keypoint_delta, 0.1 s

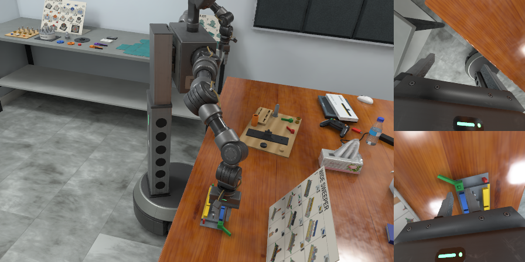R 163 921 884, 0 100 0, -98 0 22, 30. L 240 782 2244, 0 100 0, 23 0 -97, 110. Base. Camera 975, 4 53 85, 100 -7 0

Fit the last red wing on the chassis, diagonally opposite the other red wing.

R516485524499500498500500503 L500500501500501499500501499 B500500500
